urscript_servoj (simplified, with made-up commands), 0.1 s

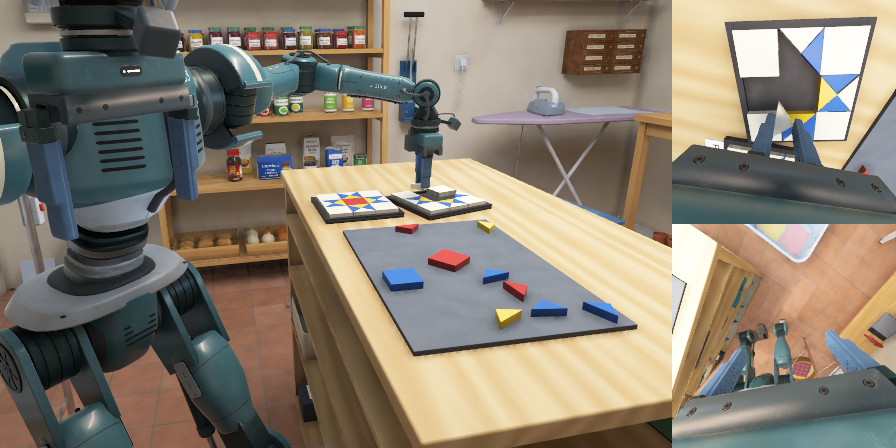R joints 129 55 -102 117 -61 98 -118, 355 -217 253, 0 0 -100, 0 -100 0, 110. L joints 73 107 -84 85 -84 81 23, 247 662 58, 0 0 -100, 71 -71 0, 25. Torso joints 403. Base. Camera 725 -475 376, -51 79 -33, 84 54 -2
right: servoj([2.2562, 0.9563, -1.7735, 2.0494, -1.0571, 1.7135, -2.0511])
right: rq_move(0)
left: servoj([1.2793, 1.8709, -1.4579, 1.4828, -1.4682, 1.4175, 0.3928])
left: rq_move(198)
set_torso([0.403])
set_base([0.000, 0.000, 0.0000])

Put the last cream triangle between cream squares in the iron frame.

left: servoj([1.2601, 1.8604, -1.4793, 1.3329, -1.4352, 1.3870, 0.4667])
left: rq_move(213)
set_base([0.000, 0.000, -0.0005])
